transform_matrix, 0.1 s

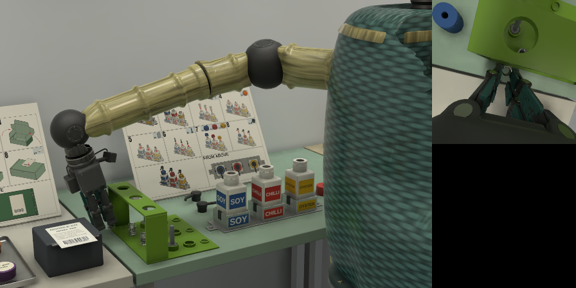R 618 394 49, 2 -27 -96, -100 2 -2, 17. Camera -858 918 660, 84 -47 -27, -49 -87 -1
matrix: -0.026 -1.000 0.016 0.618 -0.962 0.021 -0.274 0.394 0.273 -0.022 -0.962 0.049; gripper: 0.017

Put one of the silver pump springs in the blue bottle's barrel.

matrix: -0.027 -1.000 0.016 0.619 -0.962 0.022 -0.272 0.394 0.272 -0.022 -0.962 0.090; gripper: 0.000
